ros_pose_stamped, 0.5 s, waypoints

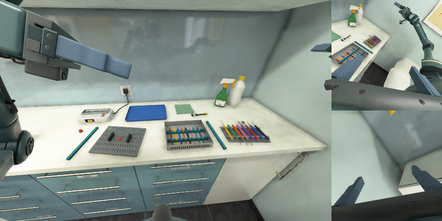R 519 -588 413, 92 -38 -7, 38 84 39, 110. L 326 73 418, 21 -89 -41, -90 -33 27, 110. Base. Head -1 34. Camera 118 -2 469, 83 -2 -55, -3 -100 0
right_pose: {position: {x: 0.5187, y: -0.5876, z: 0.4132}, orientation: {x: 0.282, y: 0.673, z: 0.001, w: 0.683}}
right_gripper: {position: 0.1100}
left_pose: {position: {x: 0.3259, y: 0.0728, z: 0.4179}, orientation: {x: 0.728, y: -0.420, z: 0.370, w: 0.396}}
left_gripper: {position: 0.1100}
base: {forward: 0.0000, left: 0.0000, turn_left: 0.000}
head: {pan: -0.026, tilt: 0.587}

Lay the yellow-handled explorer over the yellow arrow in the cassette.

right_pose: {position: {x: 0.5684, y: -0.5247, z: 0.4185}, orientation: {x: -0.190, y: 0.592, z: -0.307, w: 0.720}}
left_pose: {position: {x: 0.3259, y: 0.0728, z: 0.4180}, orientation: {x: 0.728, y: -0.420, z: 0.370, w: 0.396}}
base: {forward: -0.0001, left: 0.0001, turn_left: 0.000}
head: {pan: -0.023, tilt: 0.585}
